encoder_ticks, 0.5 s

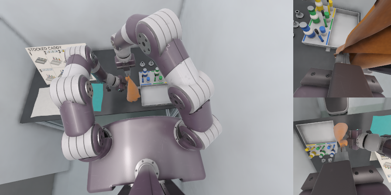R joints -33 38 8 89 0 46 -152, 435 59 336, -2 -1 -100, -8 100 -1, 2. L joints 4 57 33 78 75 47 -165, 440 56 149, 0 -71 -70, -100 1 -1, 2. Torso joints 892. Base. Head -6 66. Camera 3 -5 944, 40 -4 -91, -10 -100 0
1668,2477,2136,3066,2049,2571,324,2,2090,2696,2426,2939,2905,2584,170,2,892,0,0,2048,1983,2798

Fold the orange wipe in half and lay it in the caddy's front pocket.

1666,2470,2139,3075,2049,2560,353,1,2096,2682,2427,2951,2893,2572,176,0,892,0,0,2048,1984,2798
